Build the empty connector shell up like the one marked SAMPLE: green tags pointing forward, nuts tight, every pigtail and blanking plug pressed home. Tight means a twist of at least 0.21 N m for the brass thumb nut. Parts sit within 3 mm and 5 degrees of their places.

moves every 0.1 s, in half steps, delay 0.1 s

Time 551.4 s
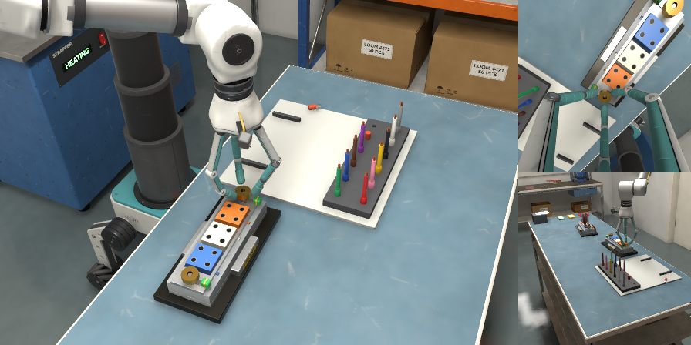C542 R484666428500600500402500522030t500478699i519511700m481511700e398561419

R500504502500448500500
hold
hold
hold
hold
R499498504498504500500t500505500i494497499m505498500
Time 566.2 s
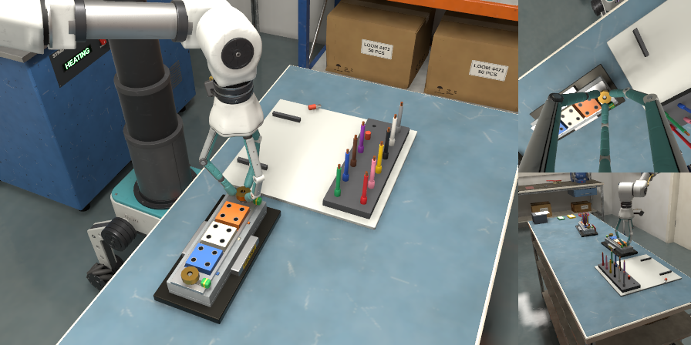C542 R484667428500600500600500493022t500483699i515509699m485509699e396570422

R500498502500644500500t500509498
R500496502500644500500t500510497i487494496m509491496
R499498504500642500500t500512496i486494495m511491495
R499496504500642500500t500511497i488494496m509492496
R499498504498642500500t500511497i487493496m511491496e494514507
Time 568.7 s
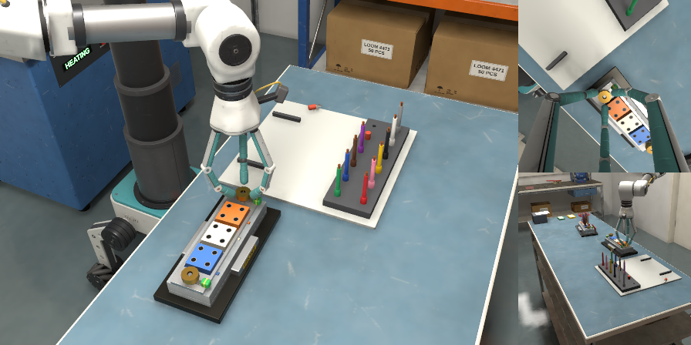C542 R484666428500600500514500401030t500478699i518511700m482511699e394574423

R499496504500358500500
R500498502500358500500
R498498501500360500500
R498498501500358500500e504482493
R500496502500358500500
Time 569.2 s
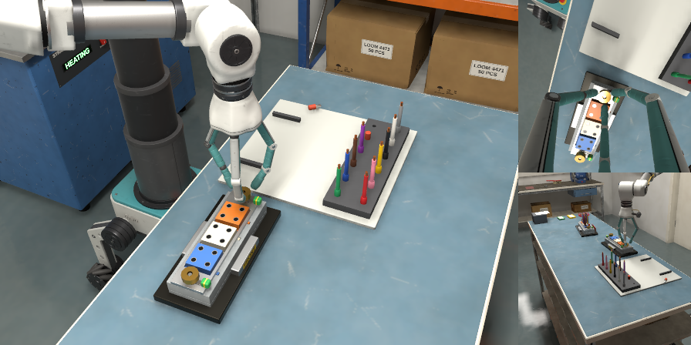C542 R484666428500600500588500453030t500478699i518511700m481511699e395571422

R500496502500358500500
R500498502500360500500
R500498502500360500500e506482493
R499498504500358500500
R499496504500358500500
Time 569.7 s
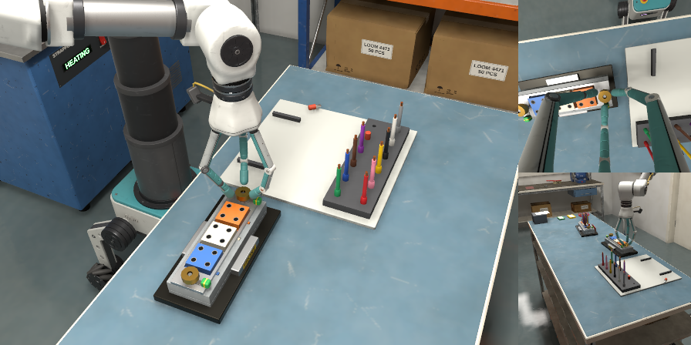C542 R484666428500600501585500552030t500478699i518511700m481511699e396568421

R499496504500358500500
R500496502500358500500
R500498502500358500500
R500498502500360500500e505482495
R500498502500368500500
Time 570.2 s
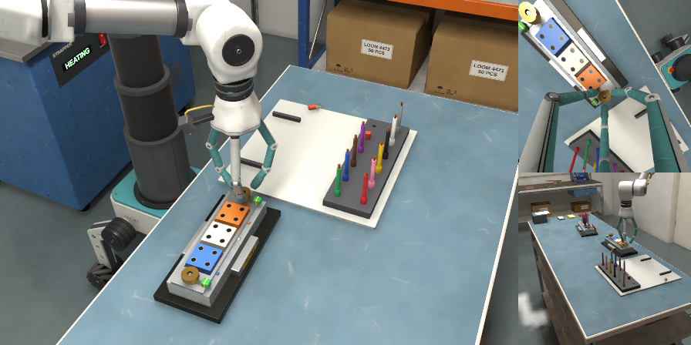C542 R484666428499600501487499599030t500478699i518511700m481511699e397565420

R499500504500406500500
R499504504500450500500
R499504504
hold
hold
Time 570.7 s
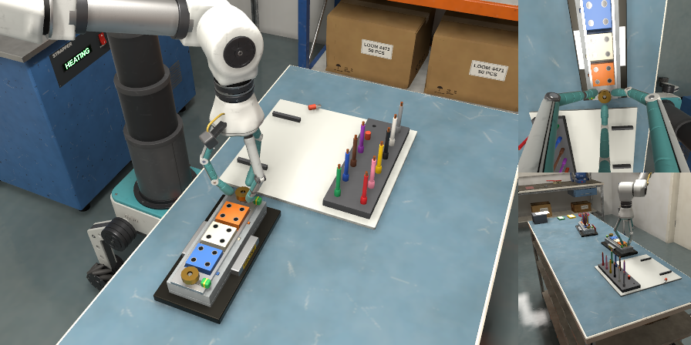C542 R484667428499600500448499585030t500478699i518511700m481511699e398563419

hold
R499498504498502500500t500505500i495496499m503498500
R499498504498506500500
R500498502500512500500t500505500i495497500m503498501
R500498502500526500500t500499500i500500499m503498501
R500498502500562500500t500501500i498499499m501500500
R499498504500600500500t500505498i492496497m505496497
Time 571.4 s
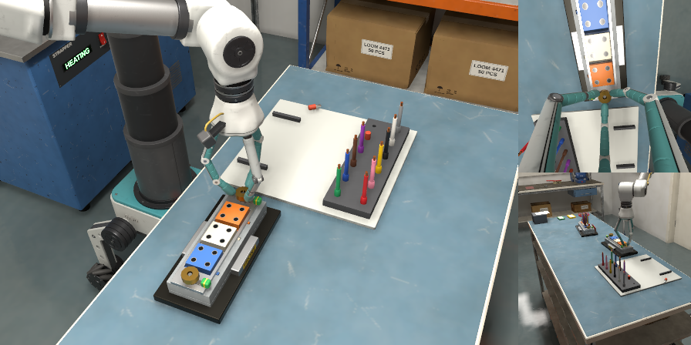C542 R484667428499600500454500589024t500482700i516509700m484510700e398564419

R498498501500628500500t500510497i488494497m509493496
R498498501498640500500
R500498502498642500500t500507498i491495497m507494497e493510502
R499500504498644500500m508494497
R499502504500644500500t500504499i492496497
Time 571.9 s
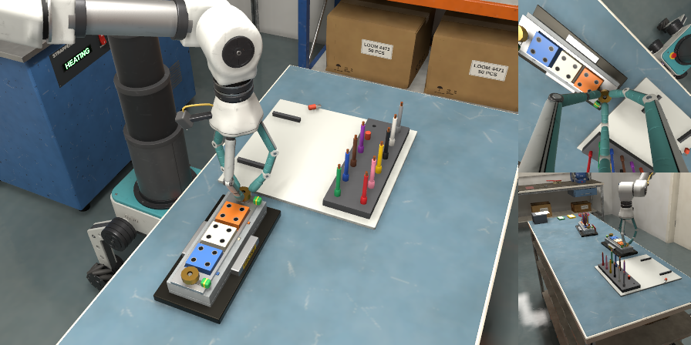C542 R484667428500600500538500593015t500487698i513507699m488507698e397566420

R499502504500644500500t500505499i491496497m507496498
R497502503500644500500t500506499i490495497m508495498
R497502503500644500500t500507498i488494496m510495497e493512504
R499504504500642500500t500508497m510494496
R499504504500642500500
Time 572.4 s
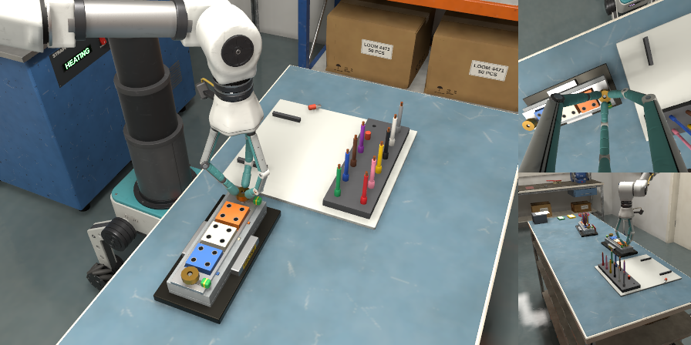C542 R484667428500600500599500512014t500487698i512507698m488507698e396569421

R499504504500642500500
R499504504500644500500
R499502504500644500500e492516506
R499502504500644500500
R499502504500644500500
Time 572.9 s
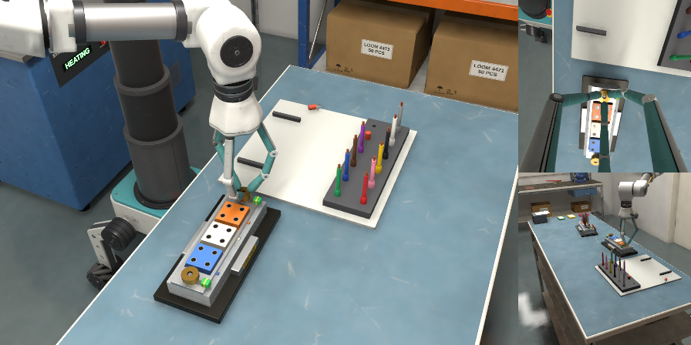C542 R484667428500600500551500414014t500487698i512506698m488506698e395573423

R499504504500644500500
R499504504500644500500
R499504504498642500500e494518509
R501504504498642500500
R501502504500636500500
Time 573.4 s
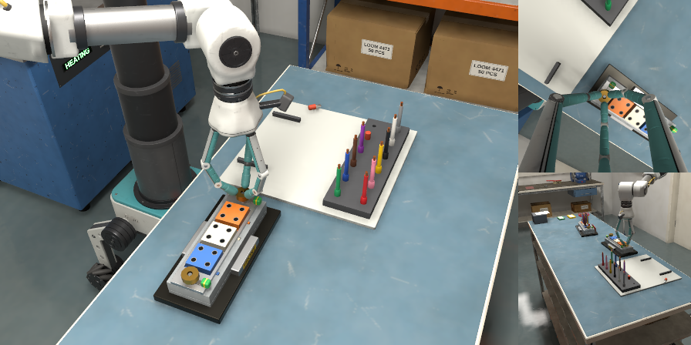C542 R484667428500600500460500409014t500487698i512507698m487507698e394577425

R499502504500598500500
hold
hold
hold
hold
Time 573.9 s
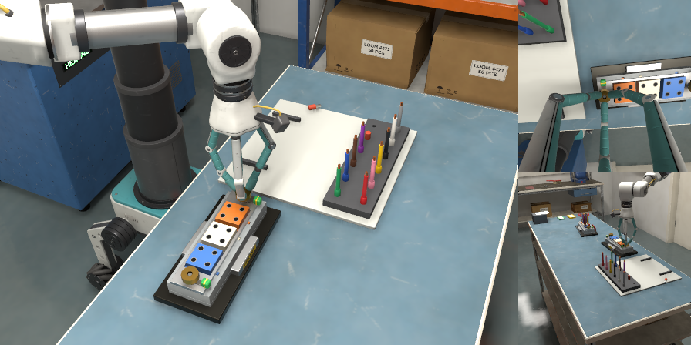C542 R484667428500600500413500451014t500487698i512507698m488507698e393580426

R499500504500482500500
R497498503500462500500t500504499i493496497m507497498
R497496503500424500500t500497501i501501500m500501501
R497494503500390500500t500492501i507504501m494504501
R497494503500368500500t500491501i508504501m493505501e499472487
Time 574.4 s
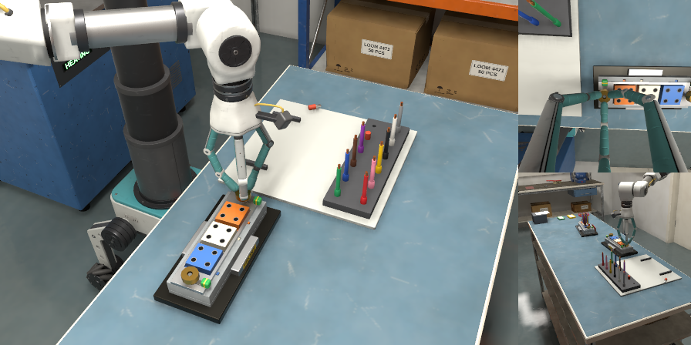C542 R484667428500600500424500435015t500486698i512507698m487506698e393579426

R500494502502360500500t500494501i506503501m494504501
R500494502502360500500m498501501
R500496502502358500500
R499498504500358500500t500501500m501500500
R500496502500358498500e502478490
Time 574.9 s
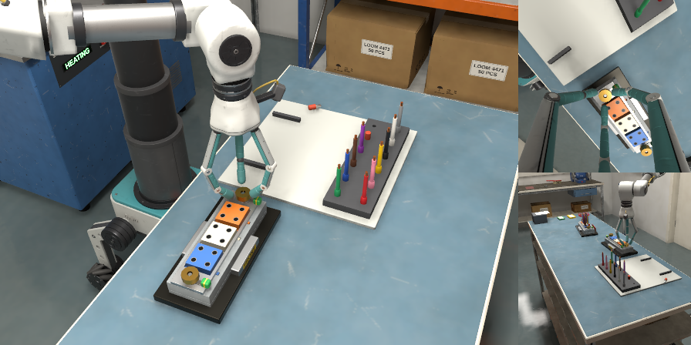C542 R483666428500600500524500403032t500477699i519511699m480511700e394574423

R499498504500358500500
R500496502500360500500
R499498504500358500500
R500498502500358500500
R500498502500358500500e506480493
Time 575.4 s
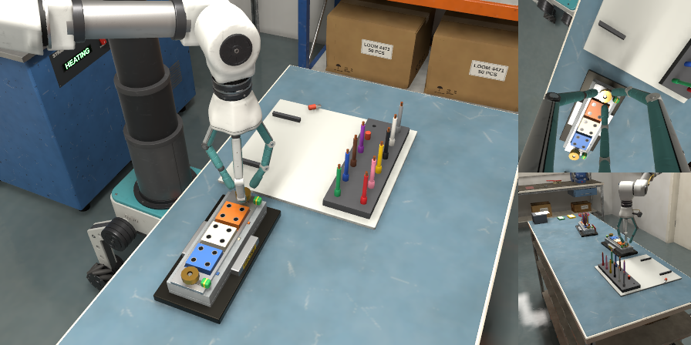C542 R483666428500600500596500472031t500478699i519511699m481511700e395570422

R500496502500360500500
R500496502500360500500
R499498504500358500500
R499498504500358500500
R499498504500366500500
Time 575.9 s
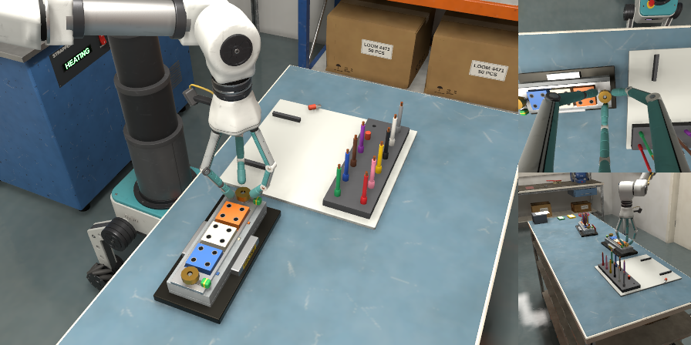C542 R483666428500600500580500561031t500478699i519511699m481511700e396567421

R499502504500404500500
R500506502
hold
hold
hold
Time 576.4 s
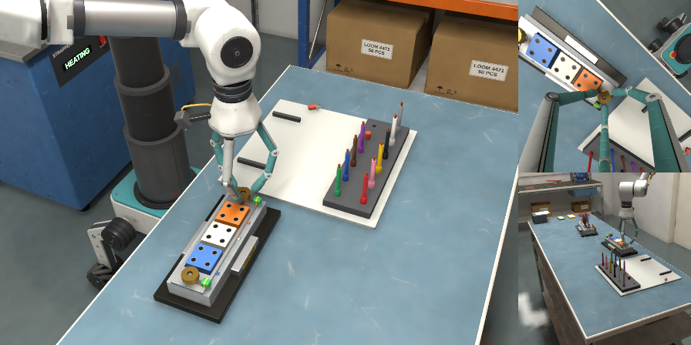C542 R483668428500600500528500596031t500478699i519511699m481511700e396566420

hold
R499498504500502500500t500505500i496498500m504497500
R499498504500506500500
R500498502500514500500t500505500i496498500m504497500
R500498502500526500500t500499500i496498500m500500499
R499498504498560500500i496498500e500502500
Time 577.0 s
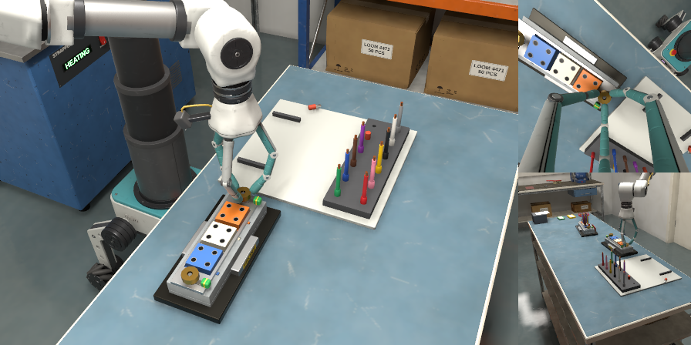C542 R483668428500600500535500594024t500482700i516509700m484510700e396567420

R499498504498596501500t500505498i495498498m506496498
R500496502498624500500t500510497i490495496m512493497
R500498500500636500500t500508498i491497497m510493497
R500498502500638500500t500507498i489496496m510492496
R500498502500640500500e495512505
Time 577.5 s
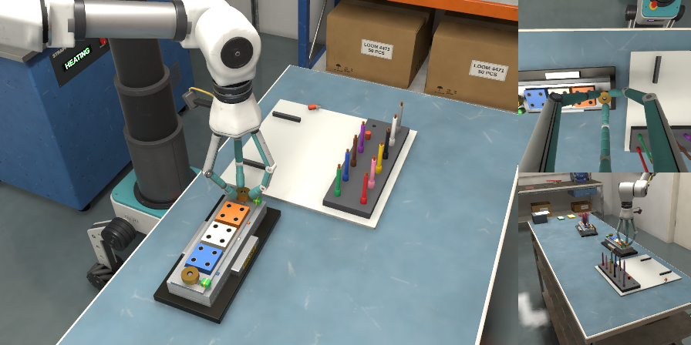C542 R483668428500600500589500546021t500484699i515506699m485511699e396568421

R500498502500638500500t500507498i488497496m510491496
R498498501500640500500i489498497
R498498501500638500500t500506499i490498497m508492497
R498498501500640500500
R498498501500638502500t500505499m509492497e495512505
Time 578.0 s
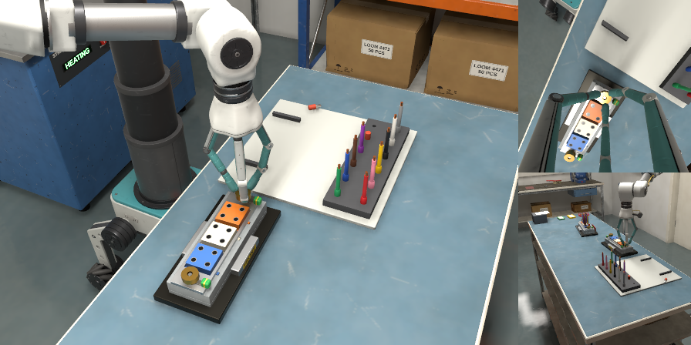C542 R484667428500600501585500448021t500484699i515506699m485511699e395572422

R498498501500638502500i490498497
R496500501500638502500
R495500503498640500500i489500497m506492497
R497504505500640500500t500505499i492497498m506494498
R497504505500640500500t500506498i491497497m507493497e494520509
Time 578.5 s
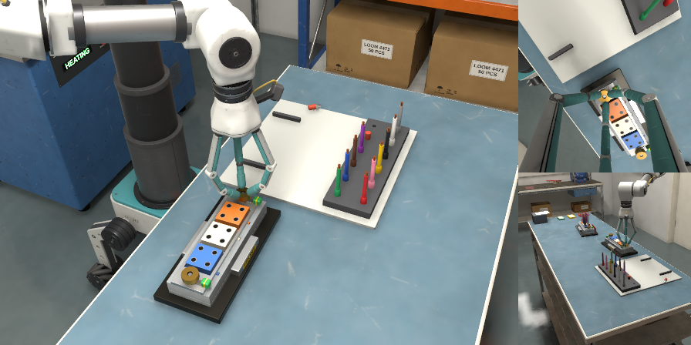C542 R483667428500600500490500401015t500487698i513505698m490509698e393576424

R499504504500638500500t500507498i489496497m509492497
R499504504500632502500t500508497i486497496m509491496
R497504503500594502500
hold
hold
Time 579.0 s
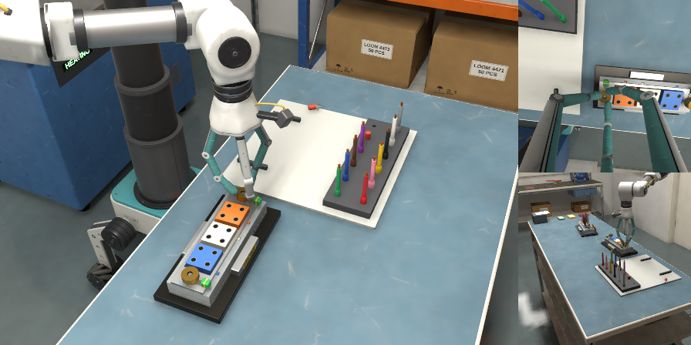C542 R484667428500600500421500439016t500487698i516498698m493513698e393580426

R500498502500494500500
hold
hold
hold
hold
